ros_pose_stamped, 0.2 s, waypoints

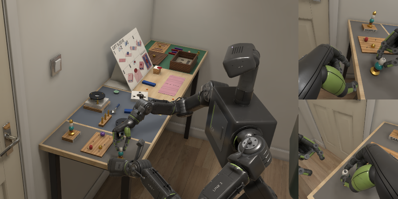R 467 -176 64, 4 63 -77, 100 -8 -1, 5, tips 15 32 124, 16 60 125, 7 45 65, -10 42 58, -22 42 52. L 483 -73 49, -16 -69 -70, -97 25 -3, 23, tips 15 -20 124, 15 -73 125, 6 -43 74, -10 -40 66, -21 -39 59. Base. Camera 622 1174 1094, -17 -85 -49, -99 15 8
right_pose: {position: {x: 0.4673, y: -0.1756, z: 0.0635}, orientation: {x: -0.694, y: -0.636, z: -0.243, w: 0.232}}
right_gripper: {position: 0.0052}
right_thumb: {thumb_x: 0.0151, thumb_y: 0.0321, thumb_z: 0.1241}
right_index: {index_x: 0.0158, index_y: 0.0597, index_z: 0.1253}
right_middle: {middle_x: 0.0068, middle_y: 0.0448, middle_z: 0.0648}
right_ring: {ring_x: -0.0097, ring_y: 0.0418, ring_z: 0.0577}
right_little: {little_x: -0.0216, little_y: 0.0416, little_z: 0.0520}
left_pose: {position: {x: 0.4829, y: -0.0733, z: 0.0489}, orientation: {x: 0.562, y: -0.732, z: 0.246, w: 0.296}}
left_gripper: {position: 0.0231}
left_thumb: {thumb_x: 0.0148, thumb_y: -0.0201, thumb_z: 0.1241}
left_index: {index_x: 0.0153, index_y: -0.0731, index_z: 0.1251}
left_middle: {middle_x: 0.0060, middle_y: -0.0432, middle_z: 0.0740}
left_ring: {ring_x: -0.0097, ring_y: -0.0401, ring_z: 0.0659}
left_little: {little_x: -0.0214, little_y: -0.0392, little_z: 0.0594}
base: {forward: 0.0000, left: 0.0000, turn_left: 0.000}

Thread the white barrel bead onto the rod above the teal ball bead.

right_pose: {position: {x: 0.4676, y: -0.1755, z: 0.0638}, orientation: {x: -0.693, y: -0.638, z: -0.242, w: 0.234}}
right_gripper: {position: 0.0067}
right_thumb: {thumb_x: 0.0151, thumb_y: 0.0301, thumb_z: 0.1241}
right_index: {index_x: 0.0157, index_y: 0.0617, index_z: 0.1255}
right_middle: {middle_x: 0.0068, middle_y: 0.0449, middle_z: 0.0648}
right_ring: {ring_x: -0.0099, ring_y: 0.0411, ring_z: 0.0581}
right_little: {little_x: -0.0213, little_y: 0.0417, little_z: 0.0519}
left_pose: {position: {x: 0.4830, y: -0.0736, z: 0.0488}, orientation: {x: 0.562, y: -0.732, z: 0.245, w: 0.296}}
left_gripper: {position: 0.0229}
left_thumb: {thumb_x: 0.0148, thumb_y: -0.0200, thumb_z: 0.1241}
left_index: {index_x: 0.0144, index_y: -0.0734, index_z: 0.1254}
left_middle: {middle_x: 0.0059, middle_y: -0.0432, middle_z: 0.0741}
left_ring: {ring_x: -0.0098, ring_y: -0.0402, ring_z: 0.0660}
left_little: {little_x: -0.0212, little_y: -0.0392, little_z: 0.0595}
